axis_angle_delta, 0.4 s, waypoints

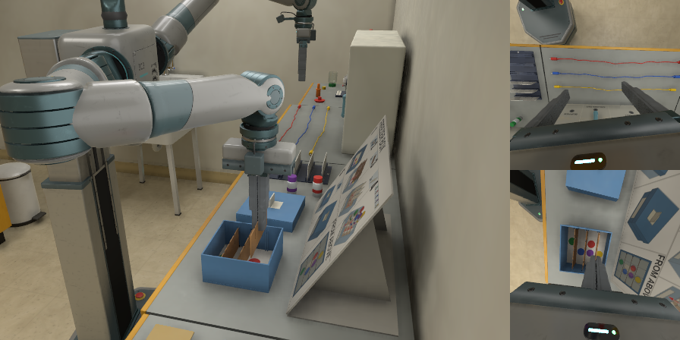R 466 -418 114, 0 0 -100, 98 -18 0, 1. L 560 447 243, 0 0 -100, 0 100 0, 128. Base. Camera 520 -1123 539, -8 91 -40, 100 8 -1

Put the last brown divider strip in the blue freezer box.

right position: 0.1 0.2 -1.4; gripper: 0.0
left position: 0.0 0.0 0.0
base: 0.0 0.0 0.0
